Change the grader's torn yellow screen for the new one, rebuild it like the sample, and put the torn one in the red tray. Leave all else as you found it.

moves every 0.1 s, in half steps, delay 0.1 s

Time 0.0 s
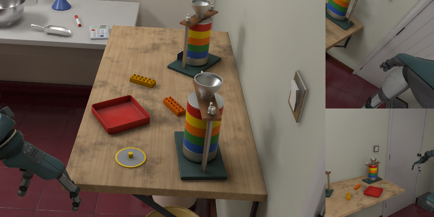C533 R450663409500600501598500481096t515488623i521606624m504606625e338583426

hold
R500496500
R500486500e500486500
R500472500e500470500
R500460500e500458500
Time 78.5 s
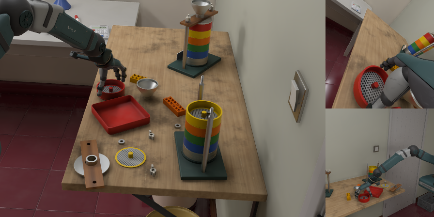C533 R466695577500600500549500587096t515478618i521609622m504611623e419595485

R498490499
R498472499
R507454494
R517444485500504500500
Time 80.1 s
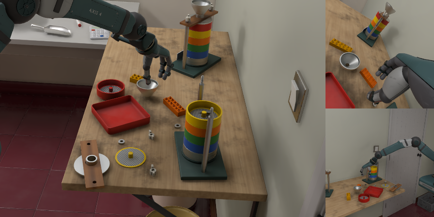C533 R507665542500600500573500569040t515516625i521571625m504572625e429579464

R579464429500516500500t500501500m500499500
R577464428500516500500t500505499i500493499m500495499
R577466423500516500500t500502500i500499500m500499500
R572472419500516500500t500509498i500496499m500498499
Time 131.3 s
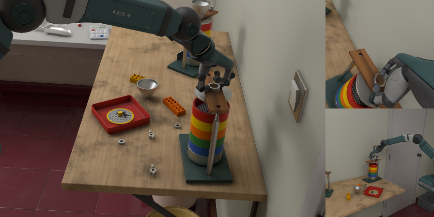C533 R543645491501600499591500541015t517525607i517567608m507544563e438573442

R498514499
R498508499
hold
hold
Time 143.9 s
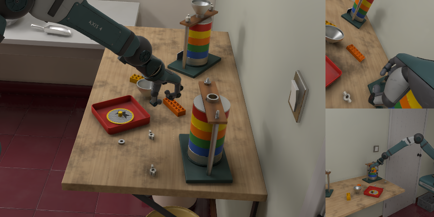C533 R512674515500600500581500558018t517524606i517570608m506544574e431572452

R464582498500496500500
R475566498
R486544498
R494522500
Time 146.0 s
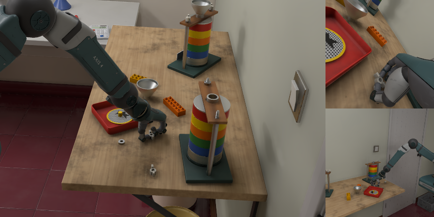C533 R504704514500600500580500560007t517530606i518561608m506544574e438584460

Rt500500499i500499499
Rt501502499i501497498m500500498
Rt501504498i501496497m500500497
Rt501505498m500500497
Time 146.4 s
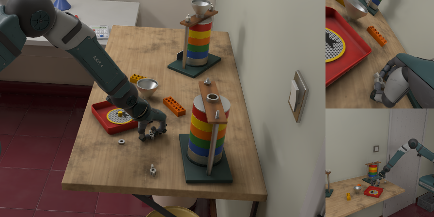C533 R504704514500600500580500560006t518531606i518559608m506544573e438584460

Rt500506497i501493497m500500497
Rt500505498m500500497
Rm500500497
Rm500500497
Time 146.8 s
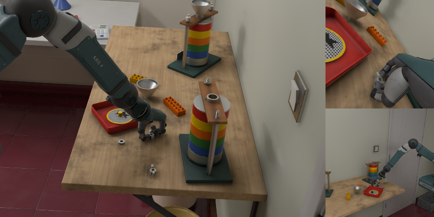C533 R504704514500600500580500560005t518532606i518559608m506544569e438584460

R500498500
R500488500m500500497
R501474498
R505448498m500500497
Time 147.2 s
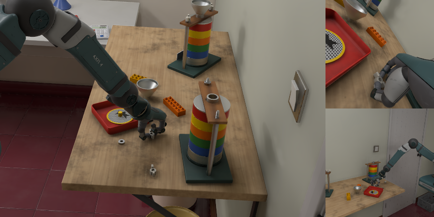C533 R504703514500600500580500560005t518532607i518559608m506544566e437583459

R512426498500502500500
R522412498
R531404498499504502500m500501499
R536400497499504502500
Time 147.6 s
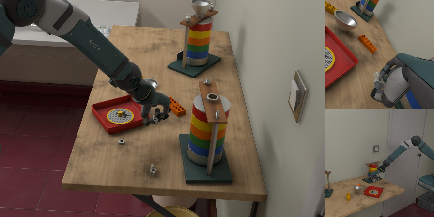C533 R507687514500600500581500559005t518532607i518559608m506544564e434576456

R536400495500504500500
R536400495500504500500
R538402496500504500500
R546406497500504500500
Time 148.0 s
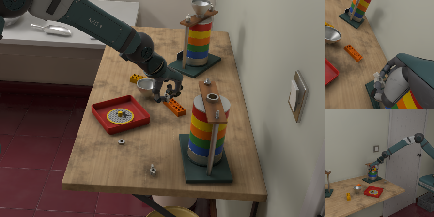C533 R515666513500600500583500556005t518532607i518559608m506545563e430570451

R555410497500506500500
R566418497500506500500
R573428495500508500500
R578446493500508500500
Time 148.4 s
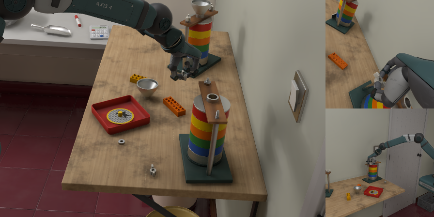C533 R527648513500600500585500553005t518532607i518559608m506545563e431570449

R576464494500506500500
R559490494501504498500
R536508495501504498500
R517510496
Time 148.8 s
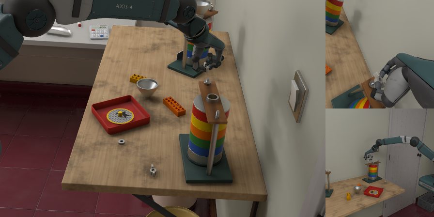C533 R540642512500600500587500549005t518532607i518559608m506545563e440579450

hold
hold
hold
R500512500501500498500
R500522500
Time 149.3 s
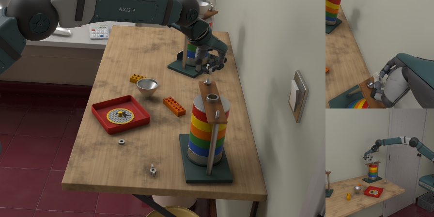C533 R542643511500600500587500549005t518532607i518559608m506545563e441581451

R500522500
R498518499
R500514500
R500512500
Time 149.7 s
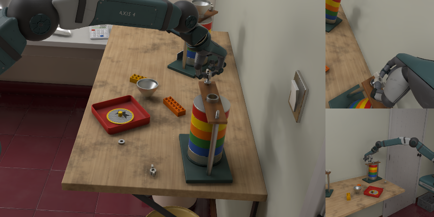C533 R542647511501600500587499549005t518532607i518559608m506545563e442582451

R500508500t499505497
hold
hold
Rt499503498i501494497
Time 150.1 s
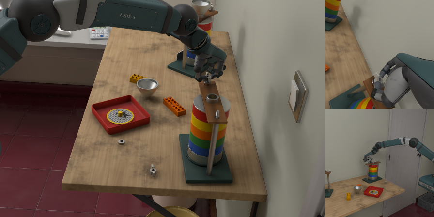C533 R542649511501600500587499549005t518532607i518560608m506545563e442582451

Rt500501499i500498499
Rt500499500i500501500
Rt500496501i500503500
Rt500494501i500505500
Rt499492499i499510499m500499505
Rt499495499i499508499m500500506
Ri499504499m500500506
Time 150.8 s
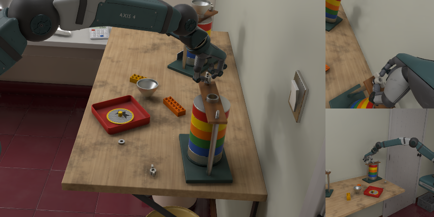C533 R542649511501600500587499549016t517525607i518568608m506544566e442582451

R500498500m500500506
R500482500m500499505
R498464499t500501500m500499504
R487454501500498500500
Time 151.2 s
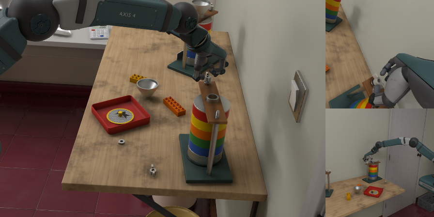C533 R542647511501600500587499549018t517524606i517570607m506544573e442582451

R470458505500496500500
R443480511500494500500
R421510513500492500500
R410538508500492500500
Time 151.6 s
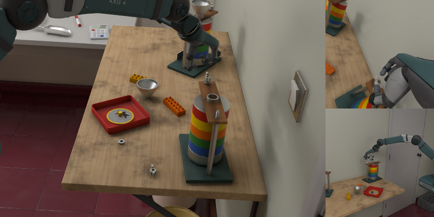C533 R533641513501600501586499552017t517524606i517570607m506543574e437576450

R409558500499492502500
R416572494499494502500
R422580490499494502500
R425584489499494502500
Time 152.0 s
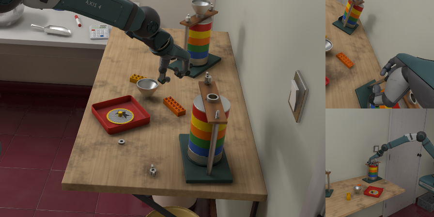C533 R516653513501600501583499556017t517525606i517570607m506543574e427567448

R428582486500494500500
R428582486500494500500
R426584485499494502500
R428584486499494502500
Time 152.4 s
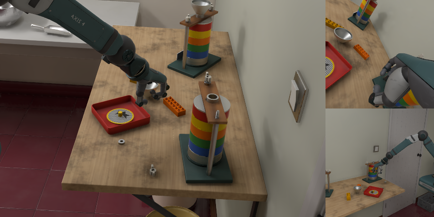C533 R500671510501600500580499560017t517525606i517570607m506543574e423564448

R430584486499494502500
R433582485500494500500
R437576485500494500500
R454562490
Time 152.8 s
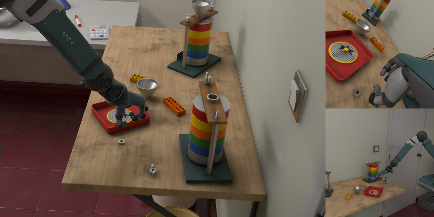C533 R486688507501600500578499563017t517525606i517570607m506543574e424566451

R474546496499498502500
R489526500
hold
hold
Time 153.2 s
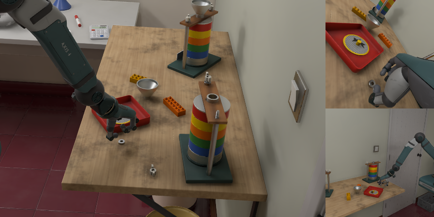C533 R481697506500600500577500564017t517525606i517570607m506543574e426569454

hold
R500516500
R500534500
R500540500
R502532501t501505500i501494500
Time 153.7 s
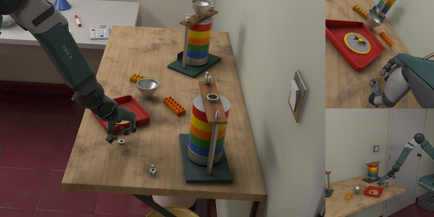C533 R481700506500600500577500564017t517525606i517570607m506543574e427571456

R500520500t501508500i501495500
R501510498t500502499i500498499m500500499
R500504500t500501500i500496500m500501500
R500502500t500506500i500496501m500500501
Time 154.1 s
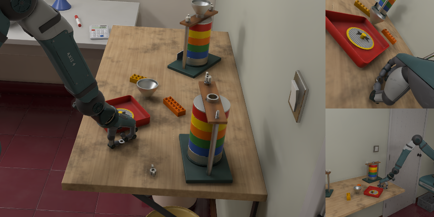C533 R481705506500600500577500564009t518530606i518565607m506543574e430574458

Rt500504501m500500501
Ri500496501
R499504497t500498499i500499499m500500499
Rt500500498i500497498m500500497
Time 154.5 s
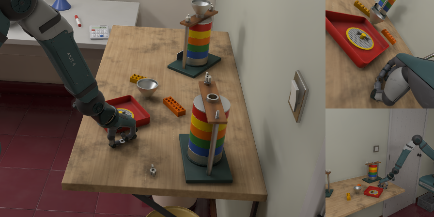C533 R481705506500600500577500564006t517532607i518563608m506543574e430574458

Rt501502498i501497498
Rt501503499i501496499m500500497
Rm500500497
Rt500503499m500500497
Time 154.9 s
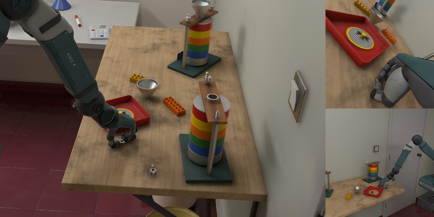C533 R481705506500600500577500564006t518532606i518562607m506543571e430575458

Ri500496499m500500497
Rm500500497
R498500499m500500497
R500488500
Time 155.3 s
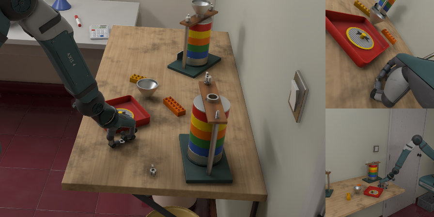C533 R481705506500600500577500564006t518532606i518562607m506544568e430574458

R503472497m500500497
R513444490500504500500
R528424479500506500500
R545414469500510500500m500501499
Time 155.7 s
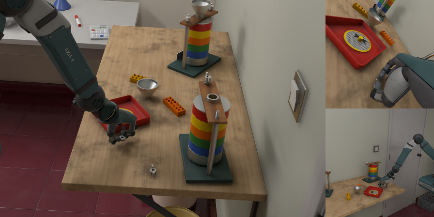C533 R482699505500600500577500563006t518532606i518562607m507544564e427571455

R559412462500514500500
R563412457500516500500
R566412456500514500500
R567416454500514500500
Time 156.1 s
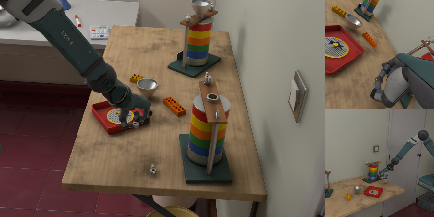C533 R493681498500600500583500556006t518532606i518562607m506544563e422563445

R569418453500514500500
R572420452500514500500
R574422452500514500500
R578426452500514500500
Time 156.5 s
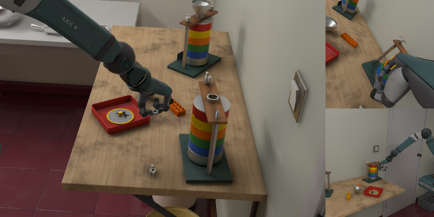C533 R507663489500600500588500547006t518532606i518562607m506544563e420559438

R583432452500514500500
R591440453500514500500
R594448454500514500500
R595460457500512500500
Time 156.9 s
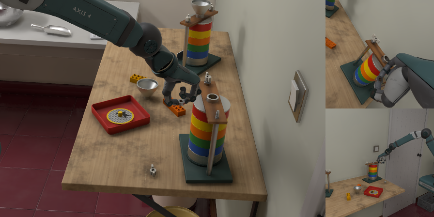C533 R523649479500600500593500537006t518532606i518562607m506544563e424560434

R589472461501512498500
R567490469501508498500
R541506478
R520508489501502498500
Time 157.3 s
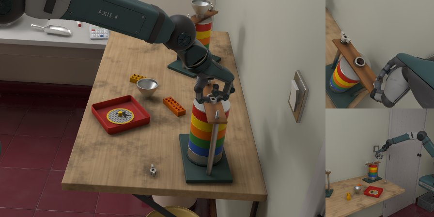C533 R541643472499600500596500530006t518532606i518562607m506544563e434566434

hold
R501500498
hold
R500502500
R500512500
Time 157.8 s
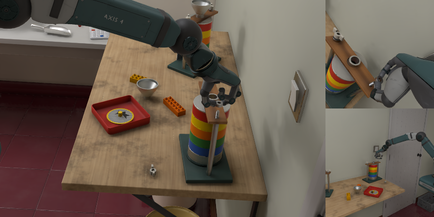C533 R544644470500600500596500529006t518532606i518562607m506544563e435568433

R498522499
R499522497
R501516498
R500514500500500500500
